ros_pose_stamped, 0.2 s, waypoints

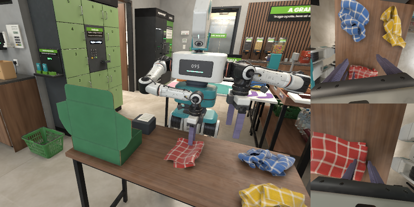R 364 66 22, 0 0 -100, -100 2 0, 42. L 430 252 182, 0 0 -100, 96 27 0, 110. Base. Camera 1186 205 558, -85 -38 -36, -42 91 2
right_pose: {position: {x: 0.3643, y: 0.0661, z: 0.0216}, orientation: {x: 0.701, y: -0.713, z: 0.002, w: 0.001}}
right_gripper: {position: 0.0423}
left_pose: {position: {x: 0.4301, y: 0.2517, z: 0.1817}, orientation: {x: 0.603, y: 0.798, z: 0.000, w: 0.001}}
left_gripper: {position: 0.1102}
base: {forward: 0.0000, left: 0.0000, turn_left: 0.000}

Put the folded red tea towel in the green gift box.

right_pose: {position: {x: 0.3642, y: 0.0661, z: 0.0179}, orientation: {x: 0.701, y: -0.713, z: 0.002, w: 0.001}}
left_pose: {position: {x: 0.4301, y: 0.2516, z: 0.1818}, orientation: {x: 0.603, y: 0.798, z: 0.000, w: 0.001}}
base: {forward: -0.0002, left: 0.0000, turn_left: 0.000}
